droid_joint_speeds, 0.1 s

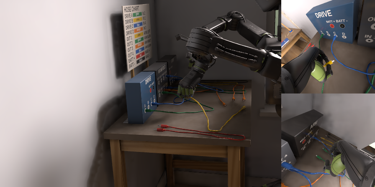R joints 127 40 -119 109 -94 104 -27, 476 -275 139, 24 0 -97, 2 -100 0, 10, tips 17 29 107, 18 65 108, 6 43 74, -10 40 66, -21 39 60. L joints 114 14 -109 112 -99 93 -28, 441 42 63, 11 -17 -98, -60 -80 7, 1, tips 19 -35 105, 19 -56 107, 6 -45 63, -10 -43 56, -22 -41 51. Torso joints 256. Base. Camera 136 1535 504, 32 -91 -26, -95 -31 -7

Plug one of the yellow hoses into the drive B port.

[0.00, 0.00, 0.00, 0.00, 0.00, 0.00, 0.00, 0.91, 0.000, 0.000, 0.000, 0.000, 0.000, 0.000, 0.000, 0.000, 0.000, 0.000, 0.000, 0.000, 0.000, 0.000, 0.000, -0.05, 0.20, -0.07, -0.43, 0.31, 0.25, 0.33, 1.00, 0.000, 0.000, 0.000, 0.000, 0.000, 0.000, 0.000, 0.000, 0.000, 0.000, 0.000, 0.000, 0.000, 0.000, 0.000, 0.000, 0.000, 0.000, 0.00]
